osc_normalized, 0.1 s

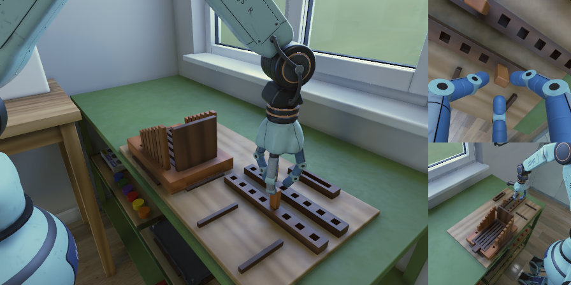R 458 -186 104, 1 0 -100, 0 -100 0, 32, tips 0 -24 147, 21 12 147, -21 12 146. Base. Camera 72 -510 466, 51 72 -47, 81 -58 -2

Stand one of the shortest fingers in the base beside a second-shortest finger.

[0.000, 0.005, -0.030, 0.005, 0.013, -0.014, 0.55, 0.000, 0.000, 0.000, 0.000, 0.000, 0.000, 0.000, 0.000, 0.000, 0.000, 0.000, 0.000]
